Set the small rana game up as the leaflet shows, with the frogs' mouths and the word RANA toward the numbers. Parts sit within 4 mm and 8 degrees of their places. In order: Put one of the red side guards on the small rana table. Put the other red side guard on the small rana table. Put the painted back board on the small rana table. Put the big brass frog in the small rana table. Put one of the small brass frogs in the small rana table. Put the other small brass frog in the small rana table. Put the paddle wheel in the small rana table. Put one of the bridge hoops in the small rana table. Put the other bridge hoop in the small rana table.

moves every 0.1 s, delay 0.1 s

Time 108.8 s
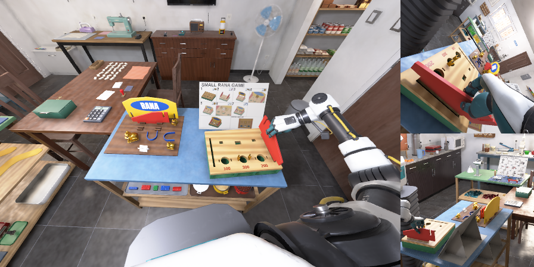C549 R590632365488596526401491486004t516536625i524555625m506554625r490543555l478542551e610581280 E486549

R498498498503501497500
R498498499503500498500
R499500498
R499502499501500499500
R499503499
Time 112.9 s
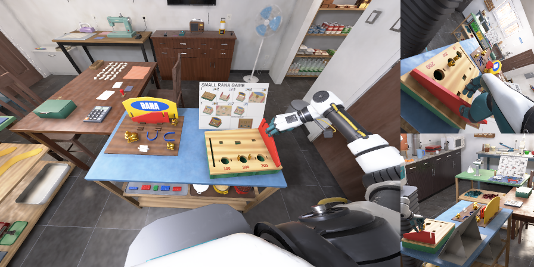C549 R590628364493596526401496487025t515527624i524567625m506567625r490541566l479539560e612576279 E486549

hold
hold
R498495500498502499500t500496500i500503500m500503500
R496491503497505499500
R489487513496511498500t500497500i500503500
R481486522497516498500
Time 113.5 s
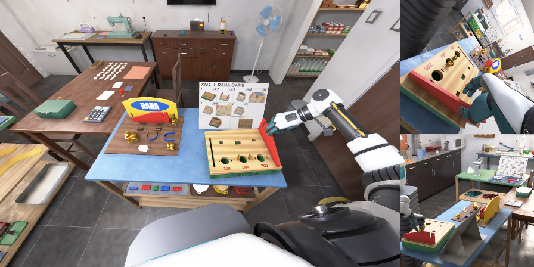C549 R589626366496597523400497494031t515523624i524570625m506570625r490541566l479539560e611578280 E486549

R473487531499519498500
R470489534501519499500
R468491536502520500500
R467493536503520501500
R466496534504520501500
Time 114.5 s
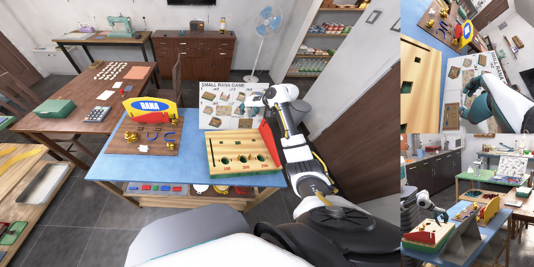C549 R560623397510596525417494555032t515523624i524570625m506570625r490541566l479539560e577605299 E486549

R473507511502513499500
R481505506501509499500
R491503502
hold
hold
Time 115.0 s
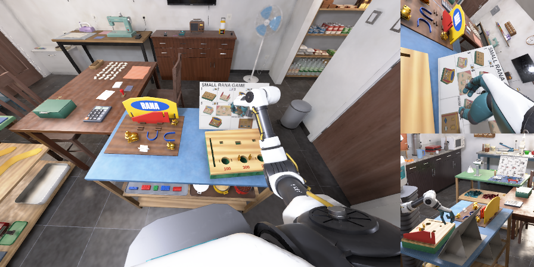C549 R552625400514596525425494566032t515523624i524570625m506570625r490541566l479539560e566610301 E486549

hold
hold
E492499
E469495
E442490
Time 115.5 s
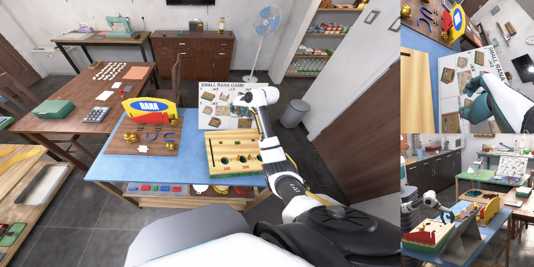C549 R546626402513596525423494563032t515523624i524570625m506570625r490541566l479539560e563610303 E484549

E424487
E428488
E451492
hold
hold
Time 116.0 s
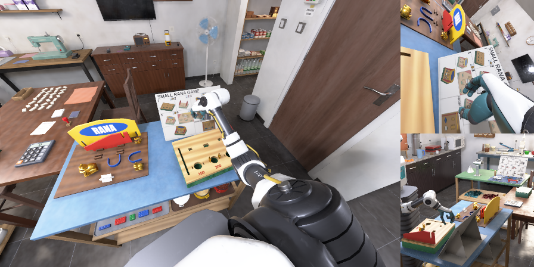C546 R493627408505596528407494536032t515523624i524570625m506570625r490541566l479539560e540611319 E466546

hold
hold
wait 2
B500501500
B501506500
B504515500
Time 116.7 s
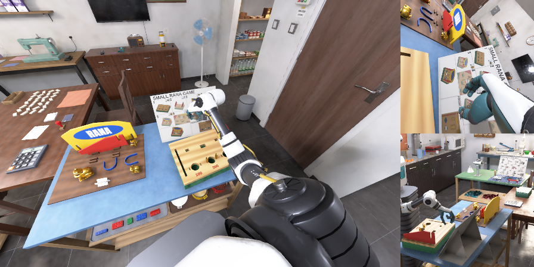C546 R491627408504596528407494536032t515523624i524570625m506570625r490541566l479539560e538611319 E466546

R497497497 B507526499
B509537499
B511545499
B513553499
B515559499
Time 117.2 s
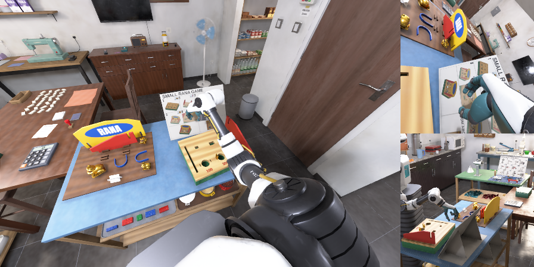C546 R490626407504596528407494535032t515523624i524570625m506570625r490541566l479539560e537611319 E466546

B516563499
B517566499
B517569499
B517568499
B516565498
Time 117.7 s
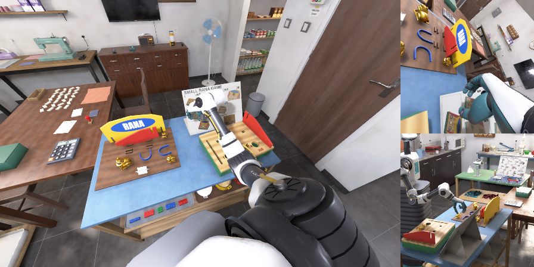C546 R491626408504596528407494535032t515523624i524570625m506570625r490541566l479539560e538611320 E466546

B515560498
B514554499
B512547500
B510539499
B507530499
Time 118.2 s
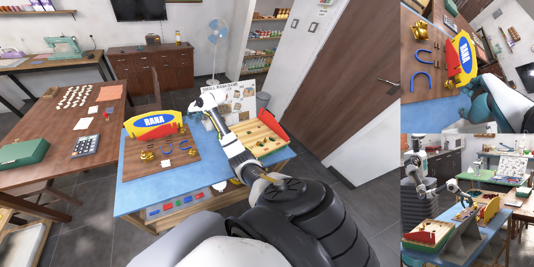C546 R492626408504596528407494535032t515523624i524570625m506570625r490541566l479539560e540611320 E466546

B504519500
B502508500
hold
hold
hold
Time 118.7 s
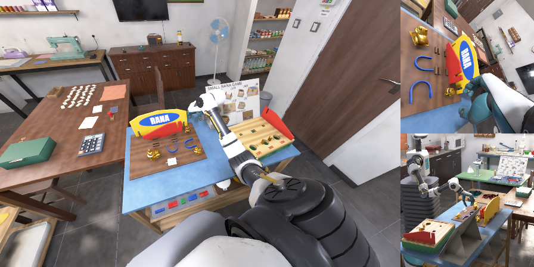C546 R492627408504596528407494536032t515523624i524570625m506570625r490541566l479539560e539611320 E466546

hold
hold
hold
hold
hold
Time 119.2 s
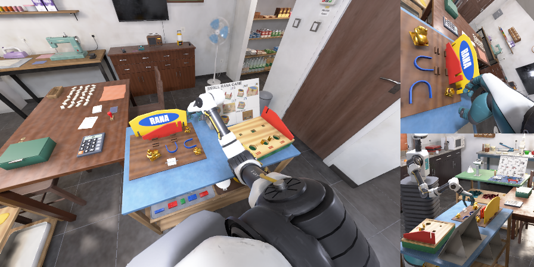C546 R491626408504596528407494535032t515523624i524570625m506570625r490541566l479539560e539611320 E466546

R492499499500503500500
R482501500500508501500
R469503500500513502500
R461504501501518502500
R457505501501520501500
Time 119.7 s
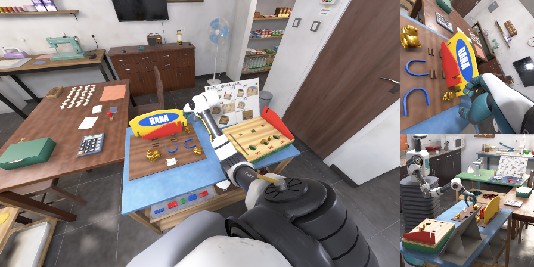C546 R482628409506596527413492549032t515523624i524570625m506570625r490541566l479539560e526613317 E466546

R456506502501521501500
R456506502502521501500
R455506501502521501500
R454505499503521501500
R452504498503521501500
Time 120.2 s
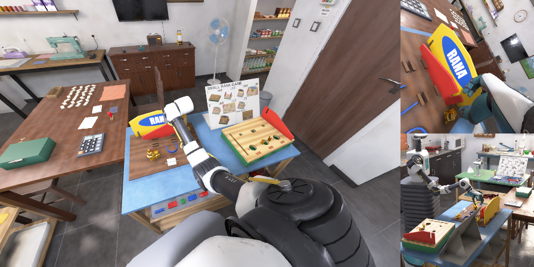C546 R461632410514596525435489576032t515523624i524570625m506570625r490541566l479539560e501611311 E466546

R451503496503521502500
R451502494503520502500
R458502493504517502500
R466502493504514501500
R481505495502508501500
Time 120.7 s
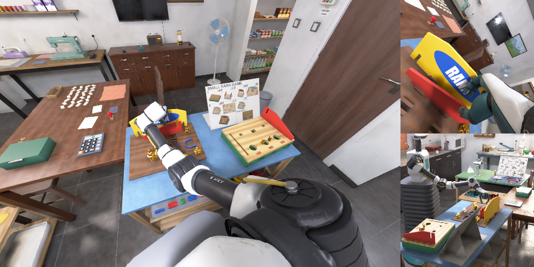C546 R441634408519595524462484591032t515523624i524570625m506570625r490541566l479539560e484602308 E466546

R493507498
R500506499
R501503499
hold
hold
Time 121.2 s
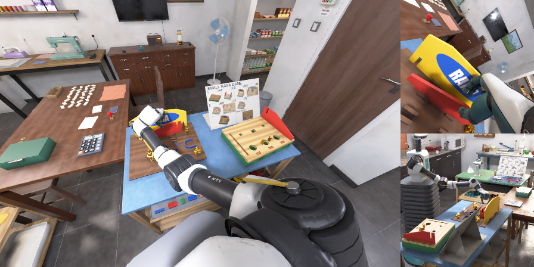C546 R439637408519595524464483592032t515523624i524570625m506570625r490541566l479539560e483601308 E466546

hold
R501504500
R502510502
R504518503
R504520503
R504521503
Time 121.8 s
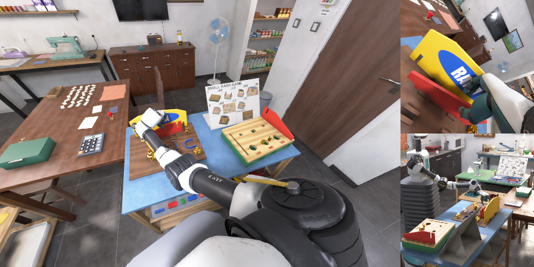C546 R440643409519595524464484592032t515523624i524570625m506570625r490541566l479539560e484601309 E466546

R503518502
R501513501
R501509499
R500504499
hold
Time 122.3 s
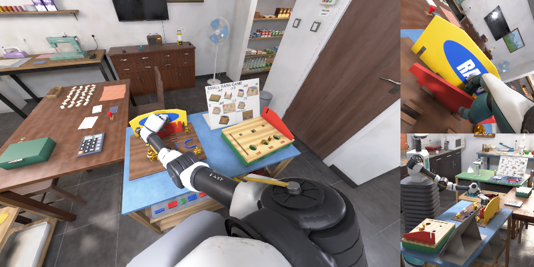C546 R441650410519595524464484592032t515523624i524570625m506570625r490541566l479539560e485601310 E466546

hold
hold
Rt500505500i500495500m500496500
hold
Rt500505500i500495500m500496500
Rt500504500i500495500m500496500
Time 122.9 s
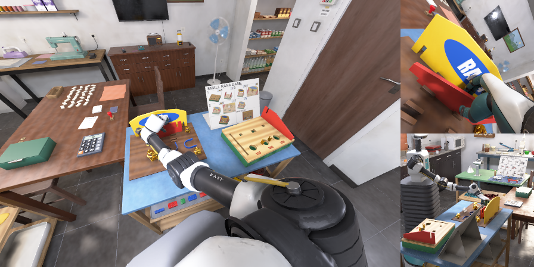C546 R440650410518595524464483592023t515528624i524566625m506566625r490541566l479539560e485600310 E466546

Rt500504500i500495500m500496500
Ri500495500m500496500
Rt500503500i500495500m500495500
Rt500504500i500495500m500496500
Ri500495500m500495500
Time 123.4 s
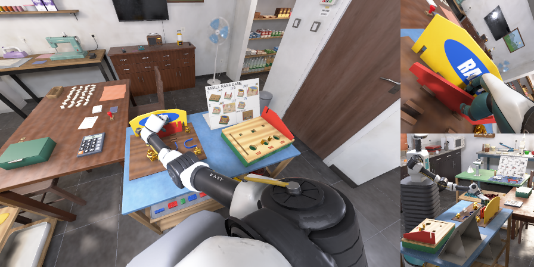C546 R440650410519595524464483592011t515533624i524558626m506560625r490541566l479539560e485600310 E466546

Rt500504500i500494500m500495500
Rt500504500i500494500m500495500
Rt500499500i500499499m500495500
Rt500502500i499497499m500499500
Rt500509497i498494498m500498498r500500499l500500499
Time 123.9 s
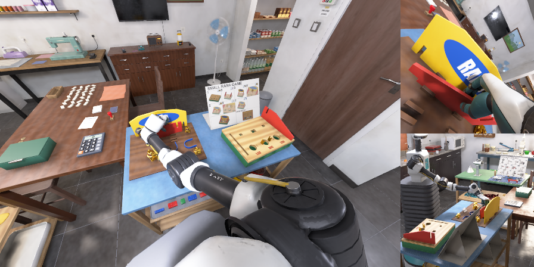C546 R440650410518595524464483592007t515533625i524555626m506554626r490541566l479539560e485600310 E466546

Rt501517495i498492498m500496497r500500497l500500497
Rt502520493i498490496m500493496
R500496499r500500497
R500491499i497489496m499492497r500500497l501500498
R500485499l501501498
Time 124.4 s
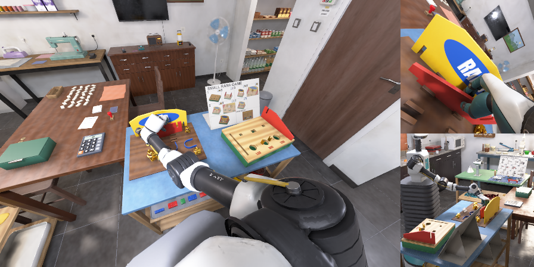C546 R441649410519595524464484592004t515535624i525554626m507555625r491541562l479539557e485600310 E466546

R500478498r499500497l501501498
R500476498r499500497l500500498
R500477498
R500484498m500492496r500501497l500500498
hold
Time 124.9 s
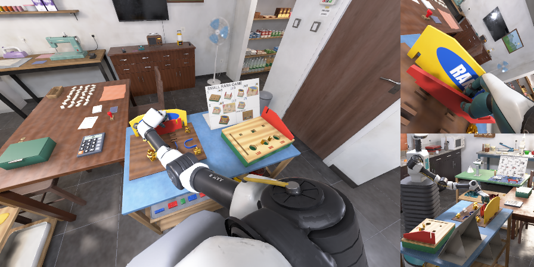C546 R441640410518595524464483592004t515536624i524554626m506555626r490541558l479540554e485601309 E466546

R500496499
Rr500501499l500501498
hold
hold
Rr500501499l500501499
R500494498499499500500
